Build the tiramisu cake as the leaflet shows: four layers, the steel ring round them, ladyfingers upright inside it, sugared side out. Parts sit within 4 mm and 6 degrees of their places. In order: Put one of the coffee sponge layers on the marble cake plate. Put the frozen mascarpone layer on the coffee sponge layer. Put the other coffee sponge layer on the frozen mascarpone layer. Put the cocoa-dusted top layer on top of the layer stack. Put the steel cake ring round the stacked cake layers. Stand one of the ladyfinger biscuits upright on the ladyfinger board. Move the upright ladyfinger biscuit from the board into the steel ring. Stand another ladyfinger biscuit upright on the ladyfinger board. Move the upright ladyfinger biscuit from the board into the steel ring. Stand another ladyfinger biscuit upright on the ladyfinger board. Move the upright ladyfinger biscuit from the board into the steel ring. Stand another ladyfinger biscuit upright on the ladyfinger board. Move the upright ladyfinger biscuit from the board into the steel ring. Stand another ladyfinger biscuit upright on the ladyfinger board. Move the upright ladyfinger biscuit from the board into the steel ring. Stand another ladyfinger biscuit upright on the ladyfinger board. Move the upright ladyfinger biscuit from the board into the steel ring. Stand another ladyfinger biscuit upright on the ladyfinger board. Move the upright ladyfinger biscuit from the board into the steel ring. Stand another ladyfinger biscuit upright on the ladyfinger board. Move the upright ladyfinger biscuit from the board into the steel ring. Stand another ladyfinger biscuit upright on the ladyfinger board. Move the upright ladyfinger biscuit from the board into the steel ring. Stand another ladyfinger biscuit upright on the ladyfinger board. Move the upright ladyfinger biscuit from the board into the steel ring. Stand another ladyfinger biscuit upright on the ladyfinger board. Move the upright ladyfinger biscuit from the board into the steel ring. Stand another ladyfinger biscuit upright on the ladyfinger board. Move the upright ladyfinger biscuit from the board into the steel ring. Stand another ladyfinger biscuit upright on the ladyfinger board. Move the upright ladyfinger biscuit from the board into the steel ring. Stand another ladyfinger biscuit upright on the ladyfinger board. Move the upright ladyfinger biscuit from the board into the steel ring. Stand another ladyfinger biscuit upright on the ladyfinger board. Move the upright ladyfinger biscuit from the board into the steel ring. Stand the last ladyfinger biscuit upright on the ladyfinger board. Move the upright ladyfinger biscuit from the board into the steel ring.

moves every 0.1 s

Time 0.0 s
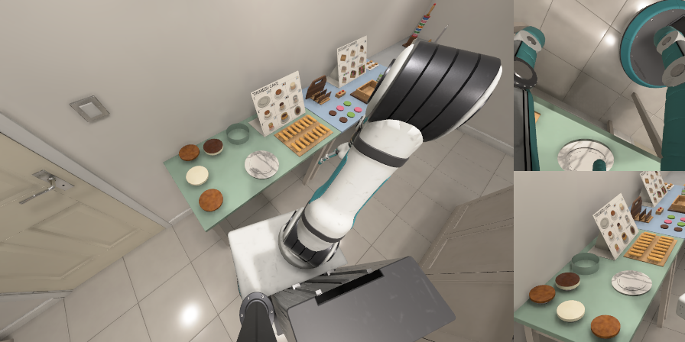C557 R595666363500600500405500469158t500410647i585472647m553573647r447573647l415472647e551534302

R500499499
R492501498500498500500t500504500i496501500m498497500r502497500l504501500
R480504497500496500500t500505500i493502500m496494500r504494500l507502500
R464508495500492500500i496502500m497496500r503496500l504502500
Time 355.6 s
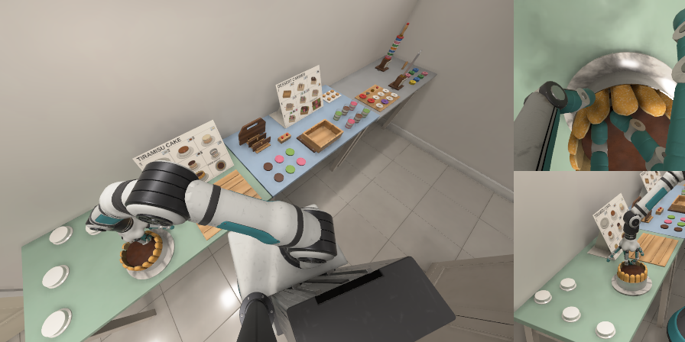C557 R377698298500600505488505401025t500479647i603467637m512516647r488516646l399467638e458572286

Rl488496491
Ri507498494l491497493
hold
Rl498499498
R501498499t500499500m501502500r499501500
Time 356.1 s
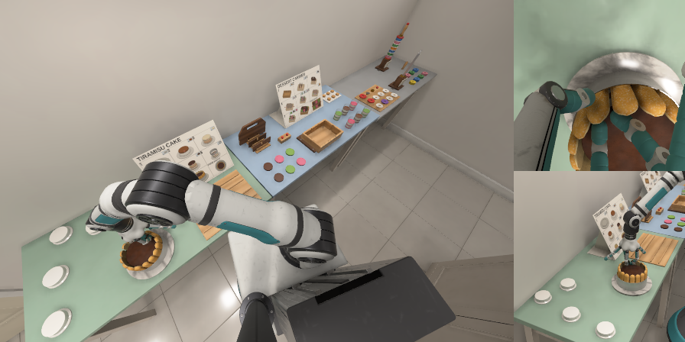C557 R377698298500600505488505401025t500479647i612464630m512516647r488517647l388464630e458572286

R501493499t500495500m503504500r497504500
R501486500t500492500m505507500r495507500l498499498
R502480500t500490500m506509500r494509500
R502477501t500489500m507509500r493509500l498499498
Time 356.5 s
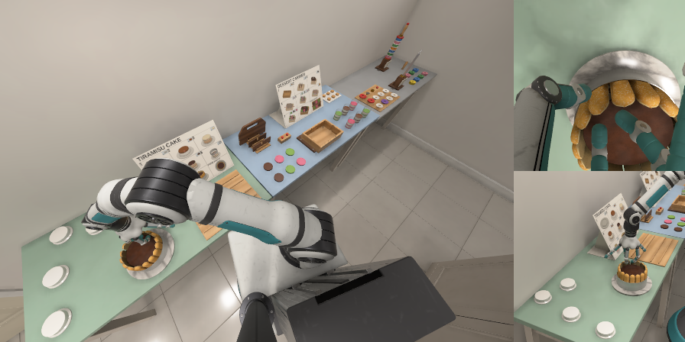C557 R377693298500600505488505401040t500471647i612464629m516522647r484523646l388463630e459569285

R505478504500501500500t500489500m507510500r493509500
R510481509500502499500t500492500r494507500
R517480516500504499500
R521477522500505500500m502502500
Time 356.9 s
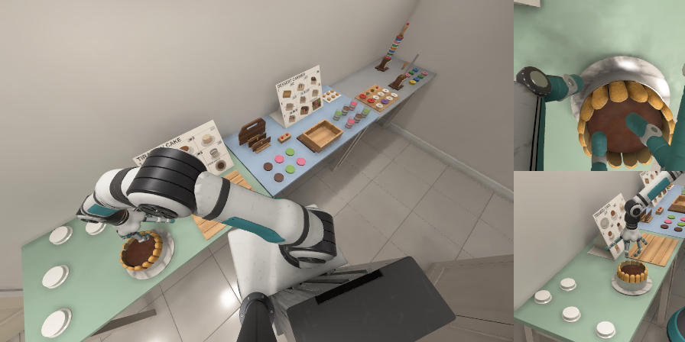C557 R381684302501600505485505401063t500460647i612464629m523532647r477531646l387463629e464563287

R523478524500505500500
R521481522500505500500r500501500
R516486517500504500500
R511491511
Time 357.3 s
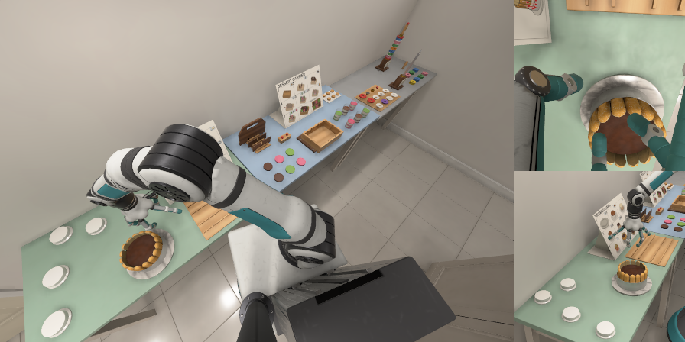C557 R389676311500600505478505403065t500460647i612464629m524532647r476533646l387463629e471555290

R506495505500501499500
hold
R501499499
hold
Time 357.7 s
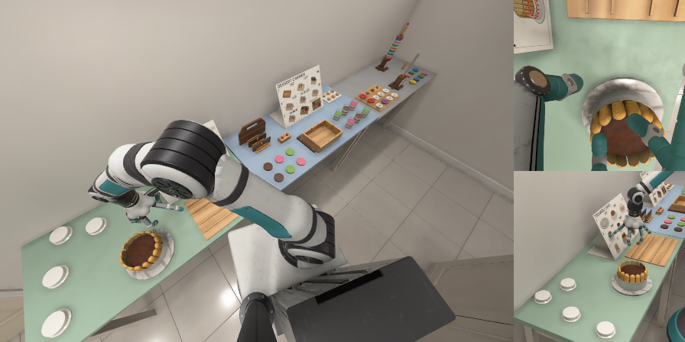C557 R391675312501600504477505403065t500460647i612464629m524532647r476533646l387463629e472554291

hold
hold
hold
hold
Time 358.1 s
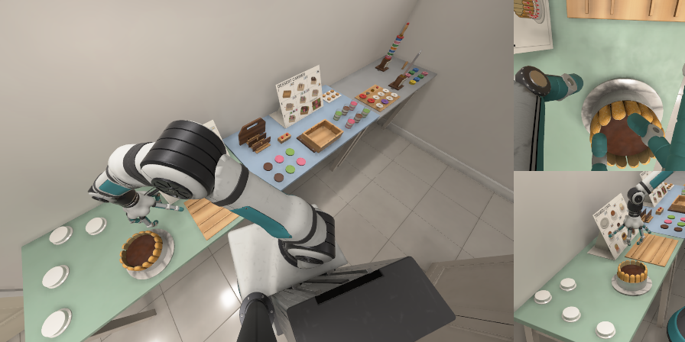C557 R391676312501600504477505403065t500460647i612464629m524532647r476533646l387463629e472554291

hold
hold
hold
hold
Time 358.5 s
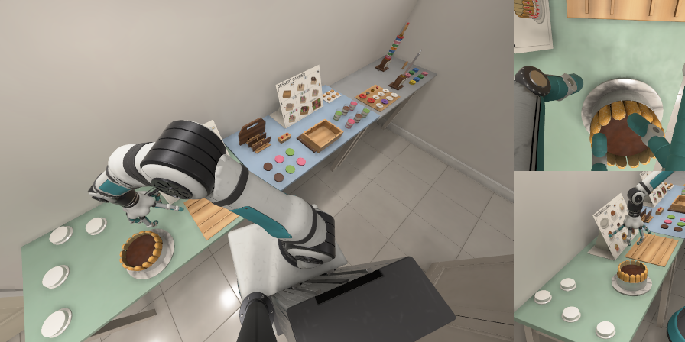C557 R391676312501600504477505403065t500460647i612464629m524532647r476533646l387463629e472554291

done
